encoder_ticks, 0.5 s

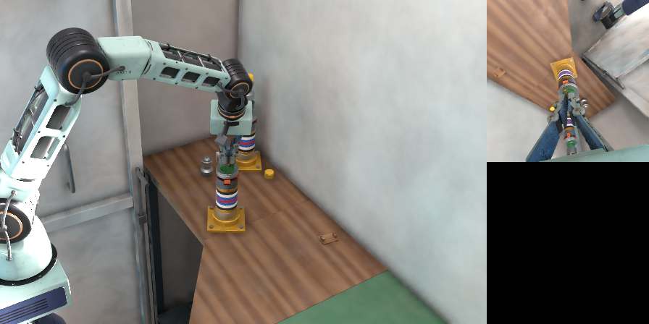R joints 25 24 25 94 10 56 -67, 566 33 240, 15 30 -94, -87 50 2, 4. Torso joints 332. Base. Camera -77 -1026 1092, 45 69 -57, 85 -52 4
2332,2319,2332,3118,2156,2687,1282,4,332,0,0,2048

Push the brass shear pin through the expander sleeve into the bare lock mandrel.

2329,2322,2333,3124,2156,2677,1283,0,331,0,0,2048
